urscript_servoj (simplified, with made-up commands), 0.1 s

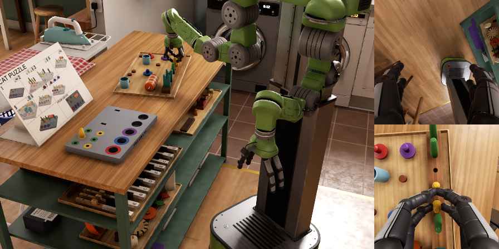R joints 85 -13 79 42 125 118 -80, 57 -687 86, -25 -23 -94, -67 74 0, 0, tips 18 -5 145, 18 4 146, -18 15 146, -18 -14 146. L joints 18 -32 93 57 75 -165 147, 424 309 127, 0 0 -100, 0 -100 0, 126, tips 18 74 147, 18 -74 147, -18 -74 147, -18 74 147. Torso joints 732. Base. Camera 1283 1082 1016, -50 -68 -53, -81 59 1
right: servoj([1.4815, -0.2217, 1.3841, 0.7309, 2.1776, 2.0563, -1.3994])
right: rq_move(255)
right: set_thumb([0.018, -0.005, 0.145])
right: set_index([0.018, 0.004, 0.146])
right: set_middle([-0.018, 0.015, 0.146])
right: set_ring([-0.018, -0.014, 0.146])
left: servoj([0.3157, -0.5626, 1.6282, 0.9979, 1.3059, -2.8732, 2.5612])
left: rq_move(0)
left: set_thumb([0.018, 0.074, 0.147])
left: set_index([0.018, -0.074, 0.147])
left: set_middle([-0.018, -0.074, 0.147])
left: set_ring([-0.018, 0.074, 0.147])
set_torso([0.732])
set_base([0.000, 0.000, 0.0000])

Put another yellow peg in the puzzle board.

right: servoj([1.4796, -0.2168, 1.3846, 0.7271, 2.1749, 2.0597, -1.4000])
right: set_thumb([0.018, 0.016, 0.131])
right: set_index([0.018, -0.030, 0.121])
right: set_middle([-0.018, -0.021, 0.125])
right: set_ring([-0.018, 0.022, 0.125])
set_base([0.000, 0.000, 0.0002])
